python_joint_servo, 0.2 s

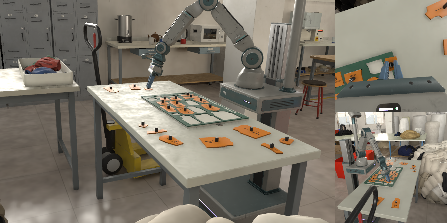R joints 39 37 6 107 13 18 -36, 538 -302 897, 33 -8 -94, -21 -98 0, 13. Torso joints 536. Base. Camera 1275 1431 1329, -43 -85 -30, -90 44 4
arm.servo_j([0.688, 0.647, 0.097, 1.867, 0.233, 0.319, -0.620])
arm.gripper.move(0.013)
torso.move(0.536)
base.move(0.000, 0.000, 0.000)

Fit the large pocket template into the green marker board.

arm.servo_j([0.786, 0.604, 0.188, 2.007, 0.231, 0.244, -0.719])
arm.gripper.move(0.000)
